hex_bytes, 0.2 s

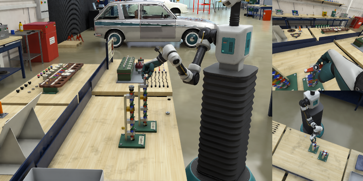R 52 495 1705, -34 87 -36, -73 0 69, 11, tips 16 28 124, 15 63 126, 6 45 63, -10 43 56, -22 42 51. Base. Camera 1587, 0 32 95, 100 1 0

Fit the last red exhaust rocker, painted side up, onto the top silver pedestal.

7A18048AE800800800FFF800800800800800800800800800800800800800800800800800800
